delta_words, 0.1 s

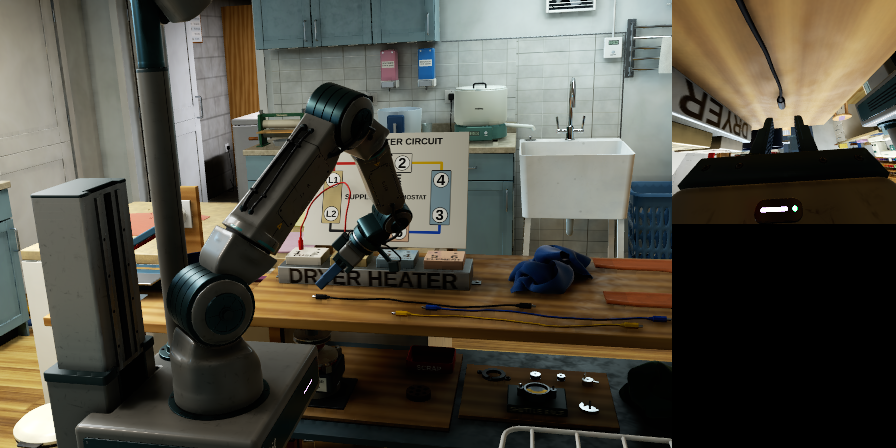R -51 510 1488, -69 71 18, -25 0 -97, 29. Base. Camera 556, -1 25 97, 100 5 0

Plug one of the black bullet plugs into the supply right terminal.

R left 2 down 7 away 1 ccw 1 close 3 B500500500
